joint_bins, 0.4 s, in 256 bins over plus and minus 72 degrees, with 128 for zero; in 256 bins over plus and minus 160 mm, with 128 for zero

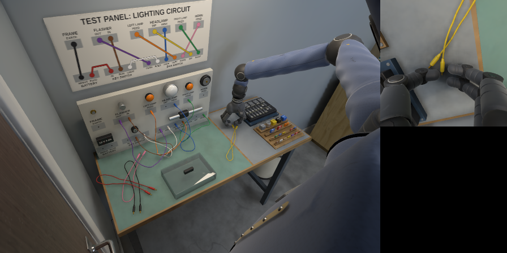R joints 89 62 -118 86 -60 1 55, 723 -601 16, 0 0 -100, 49 87 0, 14, tips 0 -19 159, 15 18 160, -15 18 160. Torso joints 869. Base. Camera 110 247 912, 57 -47 -68, -62 -79 3

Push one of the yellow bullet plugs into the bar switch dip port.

126 128 128 128 129 127 128 23 128 128 128 128 128 128 128 128 128 128 128 128 128
